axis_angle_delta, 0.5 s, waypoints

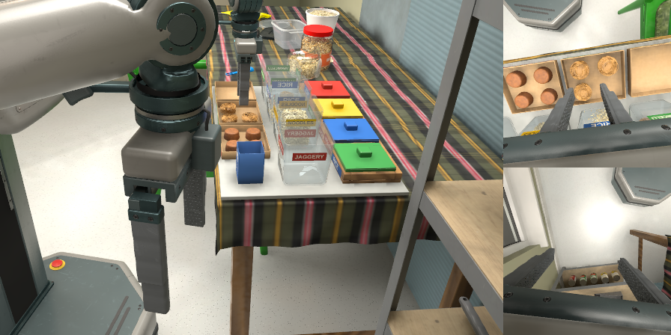R 547 -442 245, 0 0 -100, 0 100 0, 128. L 474 357 93, 0 1 -100, -27 96 1, 52. Base. Camera 682 -825 607, -12 84 -52, 98 17 4

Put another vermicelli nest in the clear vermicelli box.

right position: 0.0 0.0 0.0
left position: -0.2 -0.7 -4.6; rotation: -0.98 0.19 -0.08 0.5
base: 0.0 0.0 0.0
